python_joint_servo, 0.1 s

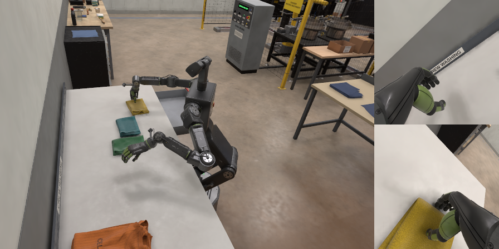R joints 72 28 -66 52 47 -85 73, 641 -295 844, -16 20 -97, 60 -75 -26, 63, tips 15 8 124, 21 85 125, 4 86 125, -13 87 122, -28 89 109. L joints -56 50 60 139 27 -61 53, 325 518 960, 35 23 -91, -75 -51 -42, 43, tips 15 -18 124, 21 -76 125, 4 -76 125, -12 -76 121, -28 -79 109. Torso joints 385. Base. Camera -166 1516 2001, 14 -80 -58, -97 -22 8
right.servo_j([1.250, 0.490, -1.159, 0.915, 0.826, -1.476, 1.272])
right.gripper.move(0.063)
right.move_thumb(0.015, 0.008, 0.124)
right.move_index(0.021, 0.085, 0.125)
right.move_middle(0.004, 0.086, 0.125)
right.move_ring(-0.013, 0.087, 0.122)
right.move_little(-0.028, 0.089, 0.109)
left.servo_j([-0.980, 0.867, 1.052, 2.423, 0.478, -1.071, 0.930])
left.gripper.move(0.043)
left.move_thumb(0.015, -0.018, 0.124)
left.move_index(0.021, -0.076, 0.125)
left.move_middle(0.004, -0.076, 0.125)
left.move_ring(-0.012, -0.076, 0.121)
left.move_little(-0.028, -0.079, 0.109)
torso.move(0.385)
base.move(0.000, 0.000, 0.000)

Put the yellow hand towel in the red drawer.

right.servo_j([1.246, 0.487, -1.159, 0.909, 0.826, -1.471, 1.271])
right.gripper.move(0.064)
right.move_index(0.021, 0.086, 0.125)
right.move_little(-0.028, 0.088, 0.110)
left.servo_j([-0.980, 0.869, 1.051, 2.423, 0.477, -1.072, 0.931])
left.gripper.move(0.044)
left.move_index(0.021, -0.075, 0.125)
left.move_little(-0.027, -0.078, 0.109)
